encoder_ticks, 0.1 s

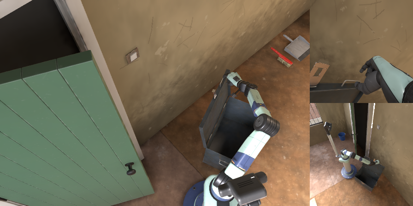R joints 34 58 33 72 -115 -32 66, 763 -25 864, 40 32 -86, 68 53 51, 18, tips 15 24 125, 15 70 125, 6 44 74, -10 40 66, -22 39 60. Camera -341 232 2598, 46 12 -88, 9 -99 -8
2437,2712,2427,2870,737,1683,2801,18,15,24,125,15,70,125,6,44,74,-10,40,66,-22,39,60

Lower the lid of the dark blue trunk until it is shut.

2418,2767,2435,2837,742,1703,2770,18,15,23,125,15,70,126,6,44,74,-10,40,67,-21,39,59
